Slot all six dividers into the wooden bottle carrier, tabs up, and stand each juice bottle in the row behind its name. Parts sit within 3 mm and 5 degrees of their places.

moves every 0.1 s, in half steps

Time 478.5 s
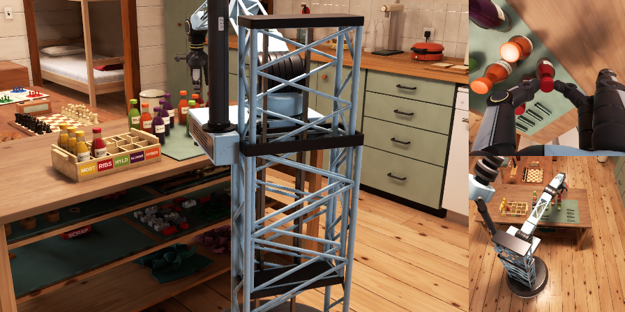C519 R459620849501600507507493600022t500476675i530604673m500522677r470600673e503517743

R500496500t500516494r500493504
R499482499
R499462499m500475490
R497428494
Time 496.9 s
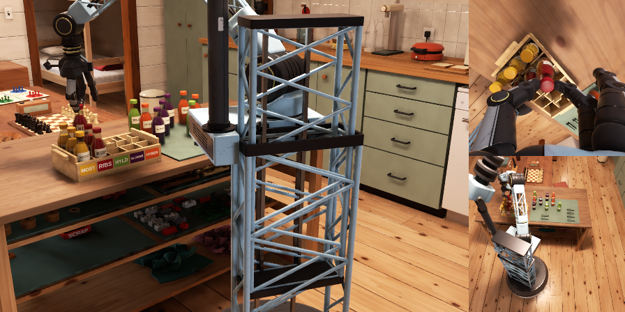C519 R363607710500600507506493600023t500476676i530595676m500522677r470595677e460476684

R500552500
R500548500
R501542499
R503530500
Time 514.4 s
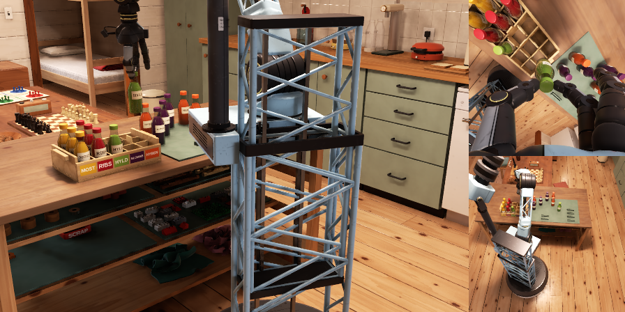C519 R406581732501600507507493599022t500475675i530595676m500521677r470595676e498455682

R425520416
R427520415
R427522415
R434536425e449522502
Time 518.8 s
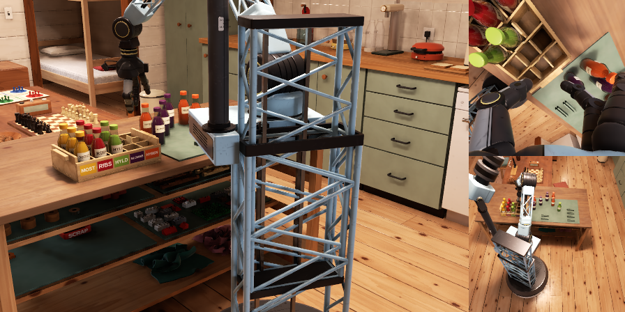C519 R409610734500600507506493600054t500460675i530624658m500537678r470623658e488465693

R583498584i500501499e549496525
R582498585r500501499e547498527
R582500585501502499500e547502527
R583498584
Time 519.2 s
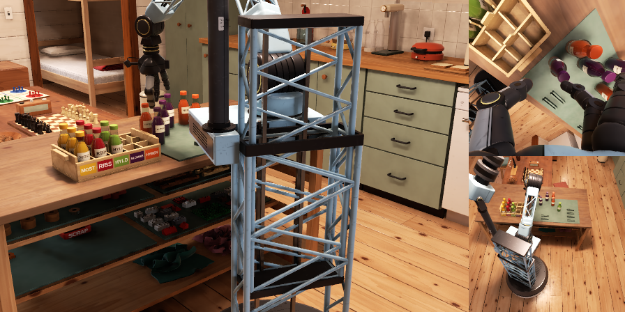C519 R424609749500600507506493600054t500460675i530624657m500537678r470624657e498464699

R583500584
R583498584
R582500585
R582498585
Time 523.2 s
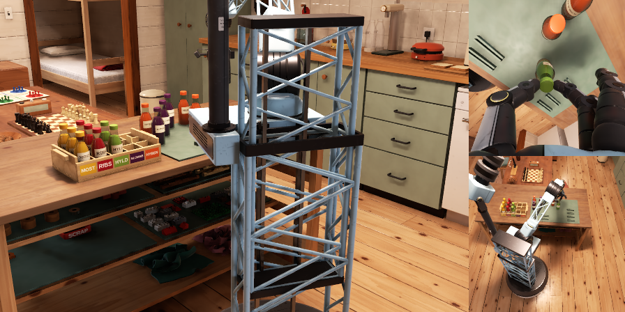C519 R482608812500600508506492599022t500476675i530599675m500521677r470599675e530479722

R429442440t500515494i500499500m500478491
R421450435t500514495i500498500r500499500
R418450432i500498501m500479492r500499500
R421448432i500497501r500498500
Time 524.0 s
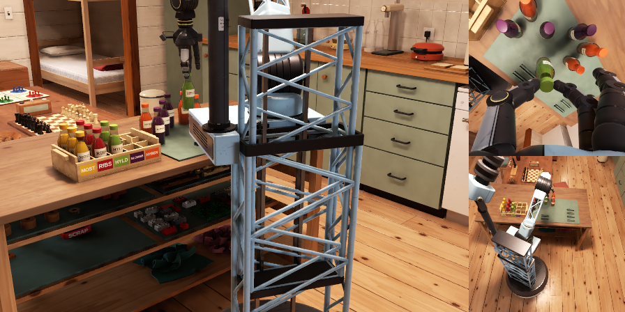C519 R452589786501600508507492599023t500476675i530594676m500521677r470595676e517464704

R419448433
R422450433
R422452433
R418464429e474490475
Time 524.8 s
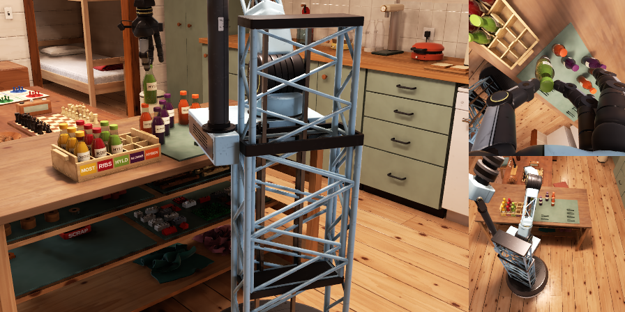C519 R416577756501600507507493599023t500476675i530594676m500521677r470594677e504459692

R414510427
R414516427
R414518427e452516502
R415518429
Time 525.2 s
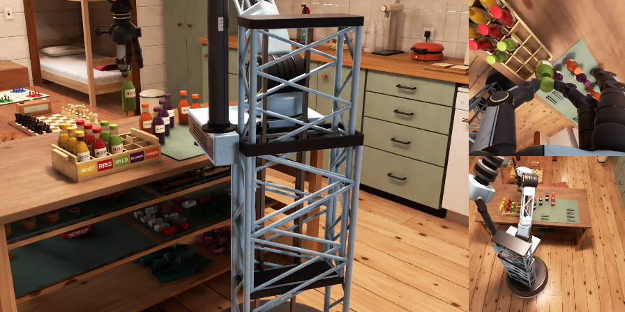C519 R398581741501600507507493600023t500476675i530594676m500521677r470594677e493461691

R417520430
R417520427
R417522427
R426536438
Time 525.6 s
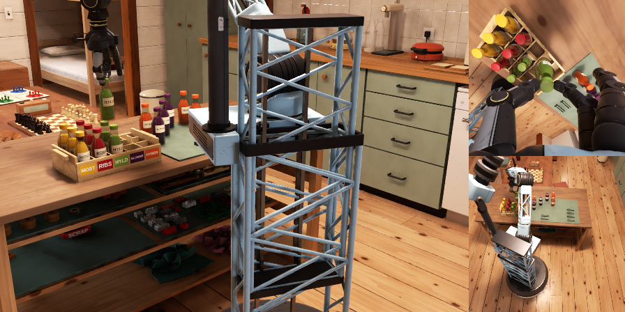C519 R381586726501600507507493600023t500476675i530594676m500521677r470594677e481465689

R440550449
R465556470
R488550487e478522515
R500528497
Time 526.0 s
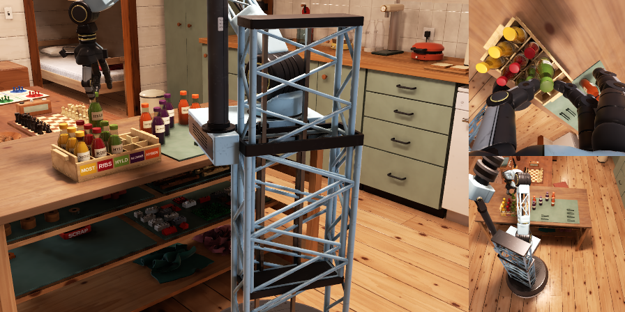C519 R375597720501600507507493600023t500476675i530594676m500521677r470594677e472471691

hold
R500496500
hold
hold
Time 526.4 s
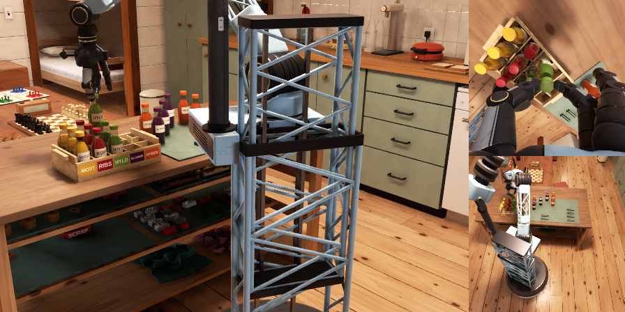C519 R375598720501600507507493600023t500476675i530594676m500521677r470594677e472471691

hold
R503496500
R501496501
R501496501
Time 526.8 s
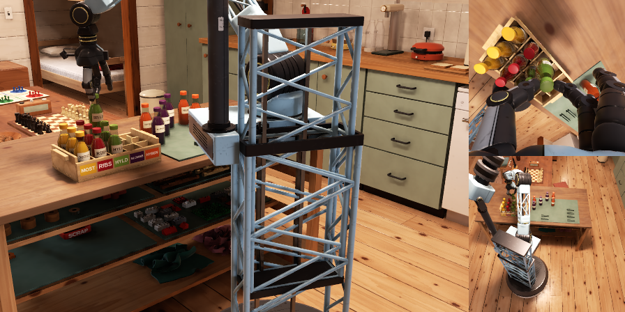C519 R375597721501600507507493600023t500476675i530594676m500521677r470594677e473471691

hold
hold
R500508500
R499522499
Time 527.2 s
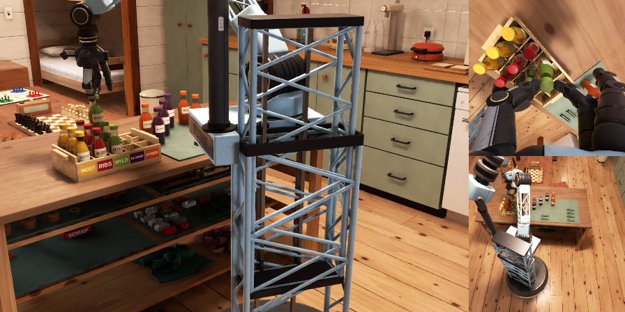C519 R375599721501600507507493600023t500476675i530594676m500521677r470594677e472472692

R499538499
R500546500
R500552500
R500552500
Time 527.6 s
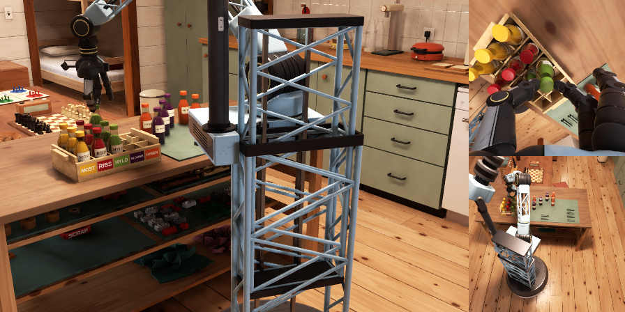C519 R374609721501600507507493600023t500476675i530594676m500521677r470594677e469475694

R501548499
R501542499
R501530501
R501522501
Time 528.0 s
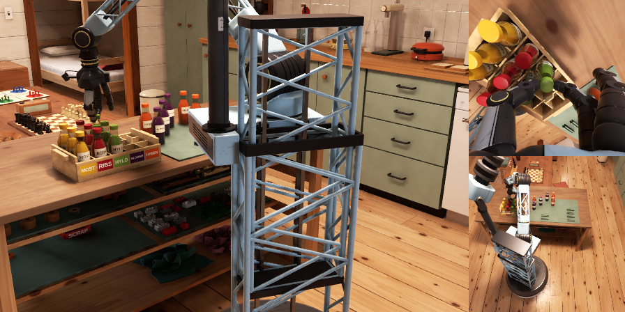C519 R375617721501600507507493600023t500476675i530594676m500521677r470594677e465479695

R501514499
R501508499
hold
R500500500
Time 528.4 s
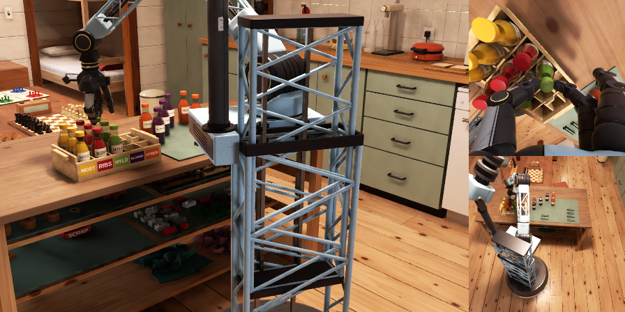C519 R375619721501600507507493600023t500476675i530594676m500521677r470594677e464480696

hold
hold
hold
R501504499t500510497m500485495
R500510497t500503499m500495498
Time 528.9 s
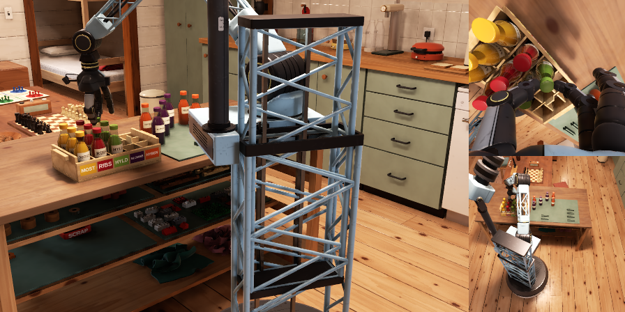C519 R375620721501600507507493600023t500476675i530594676m500522677r470594677e464480696

Rt500499500m500501500
R501508499
Rt500498500e503504509
R503498500m500499500
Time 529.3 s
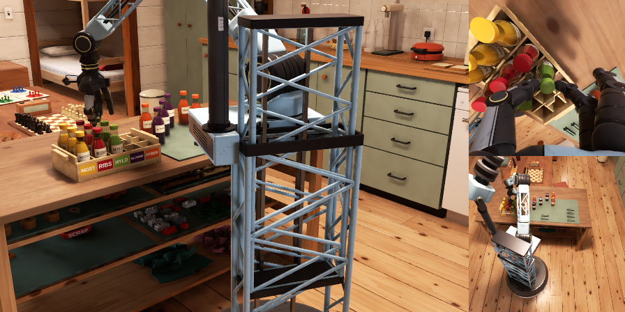C519 R375621720501600507507493600027t500474675i530594676m500524678r470594677e464481696

R503476500t500497500m500502500
R508454506t500492500i500510495m500507500r500510495
R532444525t500489500i500519489m500512500r500517491
R561452549t500488500i500520489m500513500r500523486
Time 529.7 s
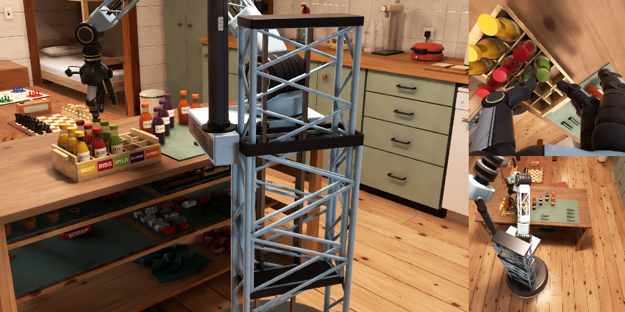C519 R379612724501600508507492599042t500466676i530606670m500532678r470606671e468476695

R581472564i500519487m500509500r500519487
R588490571i500513491m500504500r500513490e565480524
R592500573i500509493r500508493
R593500574r500505496
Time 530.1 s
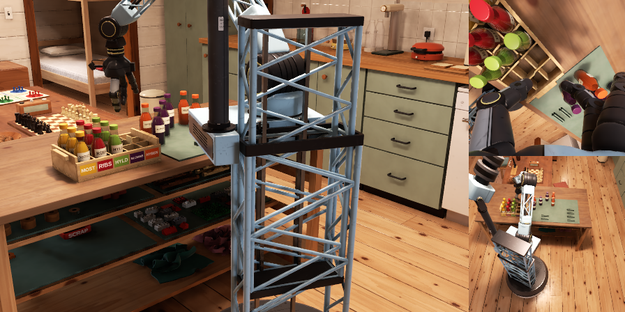C519 R397610738500600507507493600055t500460675i530623658m500538678r470622659e481471699

R593496574i500502498r500503497
R592498573
R590500574i500502498e557494523
R585498568i500504496e555496522
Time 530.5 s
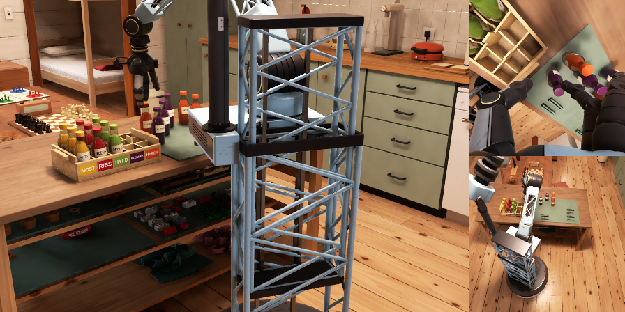C519 R415609753500600507506493600055t500460675i530622660m500538678r470620661e493469703

R572498555r500503497
R551498539i500504496r500503497
R526500522r500503497
Ri500504496r500503497
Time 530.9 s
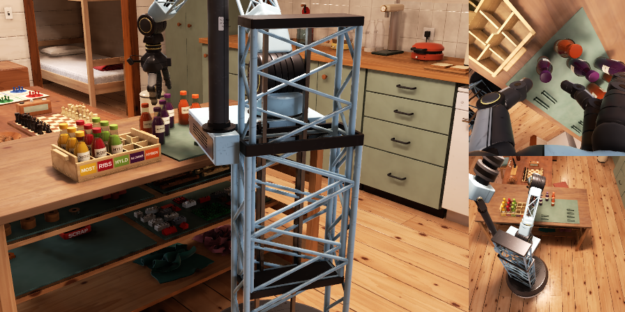C519 R424609760500600507507493600055t500460675i530622659m500538678r470618663e500468705

R501500501r500503497
hold
R501502499t500501500i500503497m500499500r500508493
R501514499t500505500m500495500
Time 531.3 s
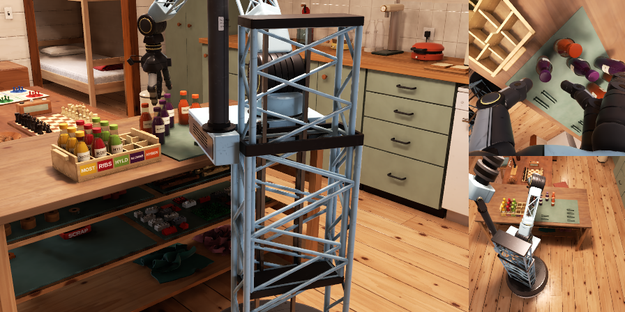C519 R424610760500600507507493600054t500460675i530622660m500538678r470618663e500468705

R501528499t500508500m500492500
R500540500t500511500i500503497m500489500
R499542499t500511500m500488500
R499536499t500511500m500489500
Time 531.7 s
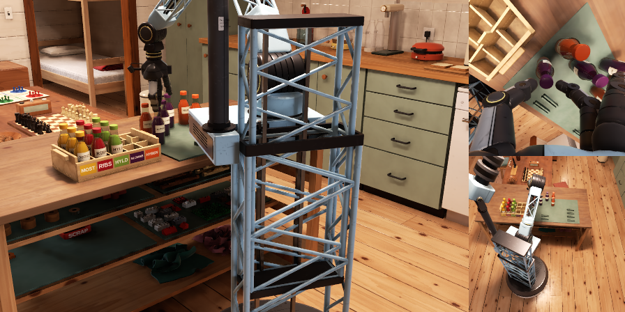C519 R424618760501600507507493600032t500471676i530621661m500526678r470621660e498471708

R501526499t500502500m500496499r500503497
Rt500509498i500501499m500487496r500500499
R501504499t500514495i500497502m500477491r500497503
Rt500519493i500494505m500472488r500494505
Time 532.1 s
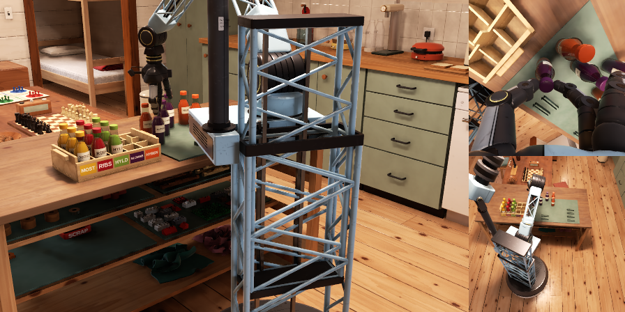C519 R424620760500600507507493600023t500475675i530616664m500521677r470618663e496473709

R500500500i500493505r500493505
Rt500519493i500495503m500473488r500493505
Ri500496503m500473489r500494504
Rt500518493i500493504m500474489r500493504
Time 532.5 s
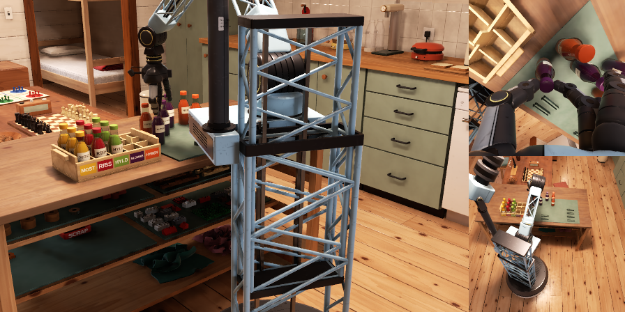C519 R424620760500600507507493600022t500476675i530610668m500521677r470611668e496473709

Ri500493504r500493504
Rt500517494i500496502r500493504
R500498500i500495502m500475490r500493504
R501484499i500495503r500493503
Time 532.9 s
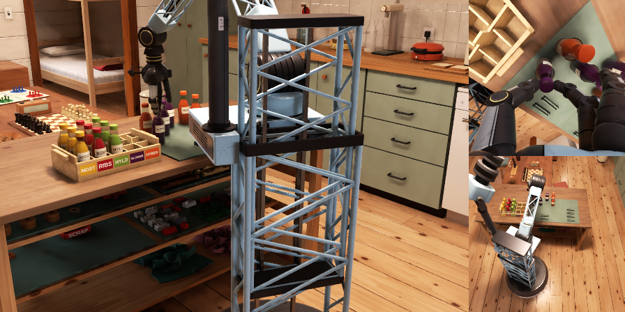C519 R424620760501600507507493600022t500476675i530604672m500521677r470603673e496473709

R499464496
R496436484t500516494i500494503r500496502e520472472
R491414470i500497501m500476490r500496502e525462460
R486408450
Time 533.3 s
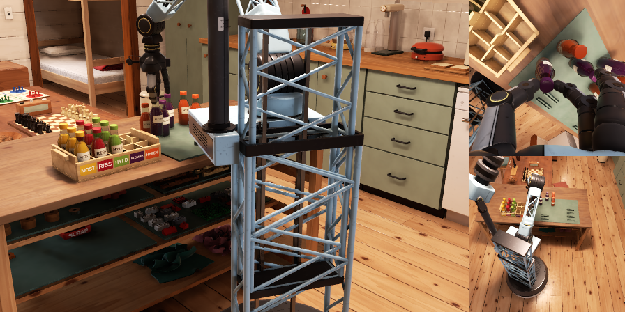C519 R423606756500600507507493600022t500476675i530597676m500521677r470596676e500467704

R477412433i500498500m500477491
R471430417t500515495i500498501
R468448406
R467464396
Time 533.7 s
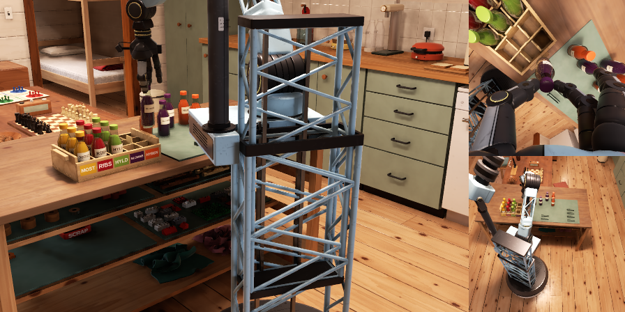C519 R418594739500600508507492599023t500475675i530595676m500521677r470595676e501458690

R466472392
R466476392
R466478395t500515495m500479492e492482460
R468494403t500514495
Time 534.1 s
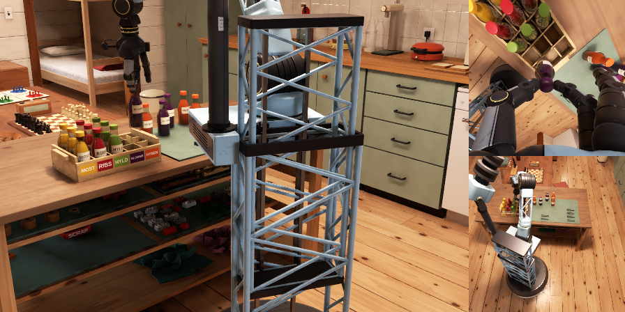C519 R410589717501600508507492599023t500475675i530595676m500521677r470595676e499453679

R474514415
R483536447
R492542477m500480492
R499530499
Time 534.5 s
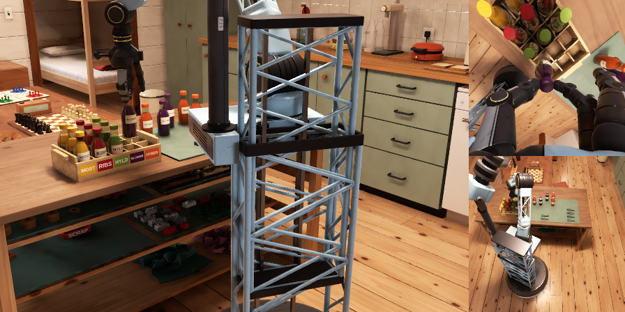C519 R408596707501600507507493599023t500475675i530595676m500521678r470595676e494454678

R501510501
hold
hold
R501508501
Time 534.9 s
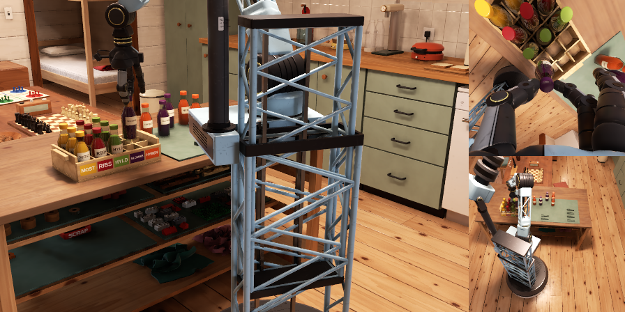C519 R408597707501600507507493600023t500475675i530595676m500521678r470595676e494455679

R500522503
R499538501
R499546501t500513496m500481493
R501552499
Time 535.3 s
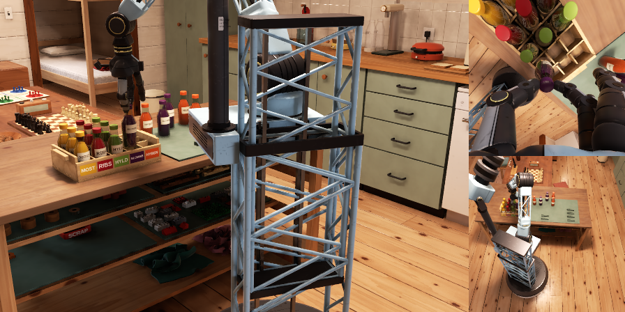C519 R407606708501600507507493600023t500475675i530595676m500521678r470595676e490457682

R503552500
R500548500t500513495
R500542500
R500532500
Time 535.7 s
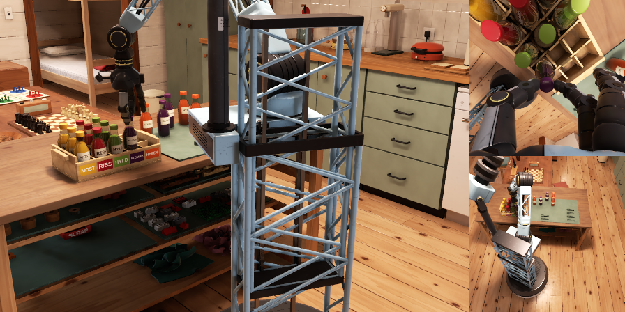C519 R407616708501600507507493600023t500476676i530595676m500522678r470595676e485461686

R501522499t500512495m500482493e491512514
R501512499e497508511
R503508500e497506506
R500504500
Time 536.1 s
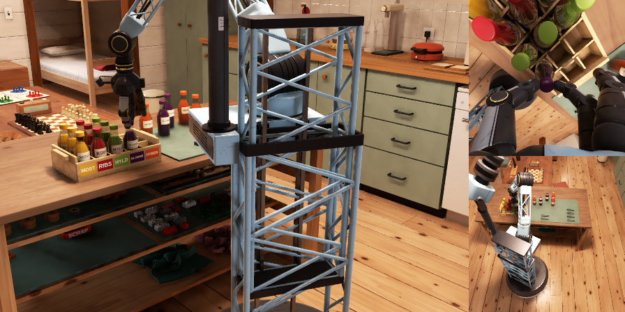C519 R408619708501600507507493600023t500476675i530595676m500522678r470595676e483463688

hold
R500498500t500513495m500480492
hold
hold
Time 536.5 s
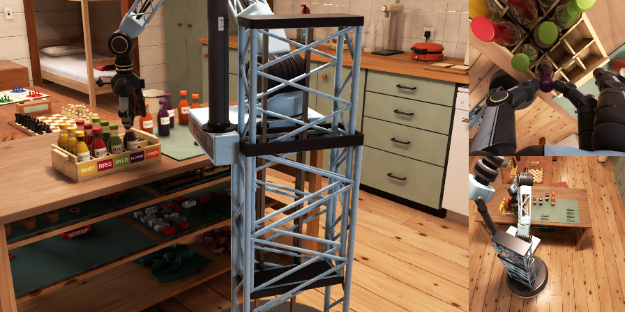C519 R407619708501600507507493600023t500476675i530595676m500521678r470595676e483464688

hold
hold
R501504499t500507498m500490497
R501510499t500499500m500499500
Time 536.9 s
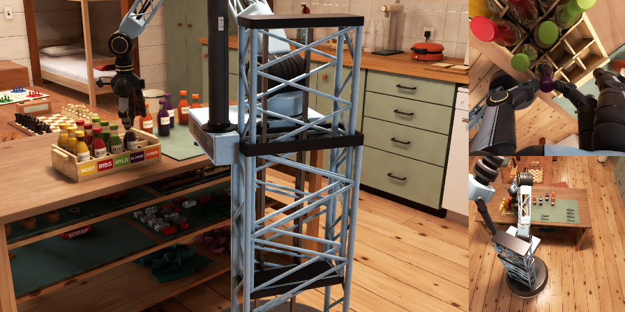C519 R407620707501600507507493600023t500475675i530595676m500522678r470595676e482464688

Rm500501500
Rt500499500
Rt500499500m500501500
R501496501t500499500m500501500
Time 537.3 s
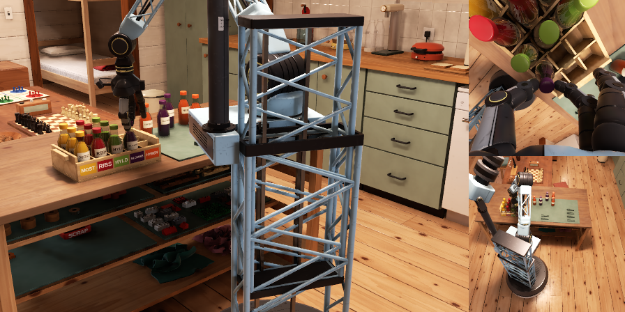C519 R407621707501600507507493600027t500473675i530595676m500524678r470595676e482464688

R501476504t500495500i500502499m500505500r500502499
R501454510t500490500i500515491m500510500r500516492
R509446536t500485500i500519489m500512500r500520489
R518454568t500486500i500520488m500511500r500518489
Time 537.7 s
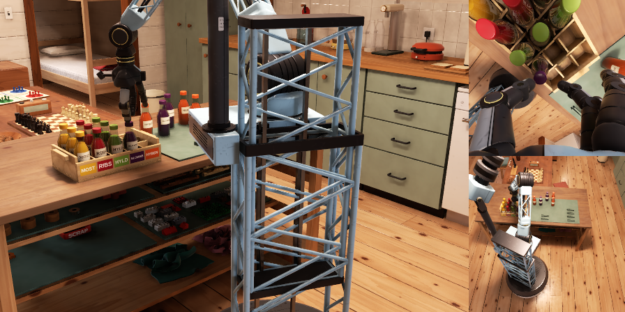C519 R408613710501600508507492599043t500465676i530606671m500532678r470607671e486461686

R522474598t500493500i500517488r500512491
R524490609t500499500i500512491m500503500r500510492
R526498611r500509492e526522553
R526498611i500504497
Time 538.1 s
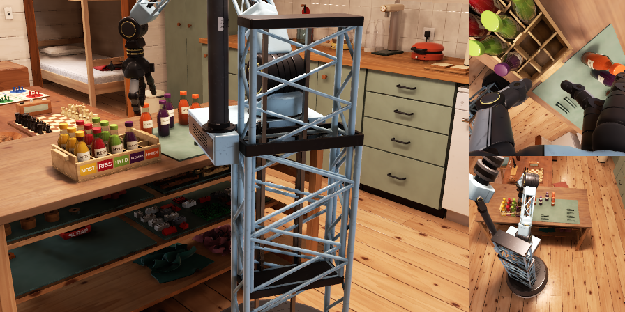C519 R413610734501600507507493600056t500459676i530624658m500538678r470622659e493463694

R527500612i500501499r500504497
R526500614
R524500612i500501499
R526498611i500502498
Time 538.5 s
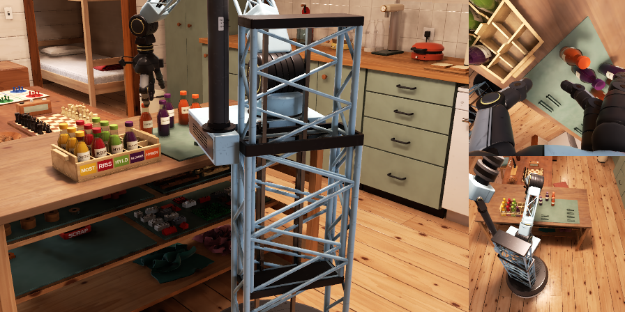C519 R418610757501600506506494600055t500460676i530623659m500538678r470625657e496469704

R526498611e520536550
R526500611e520538553
R526500611i500503497e517540550
R523500602
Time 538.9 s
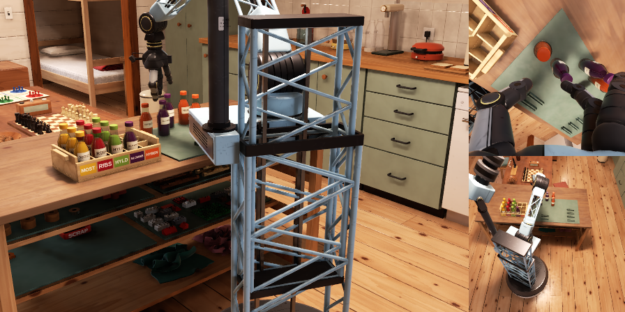C519 R423609778500600506507494600055t500460676i530622659m500538678r470625657e500477715

R519500584
R514498561
R508498531
R504500510
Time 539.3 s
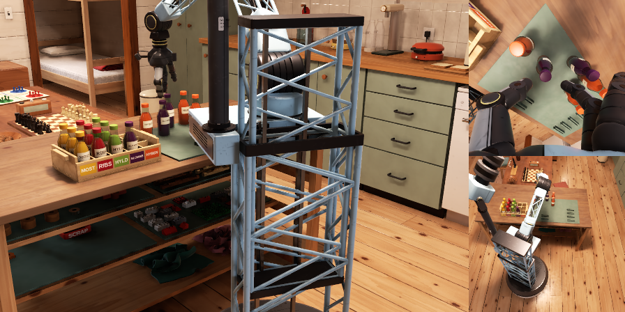C519 R426609791500600506507494600055t500460676i530622659m500538678r470625657e502482721

R500500500
hold
hold
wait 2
R499500499
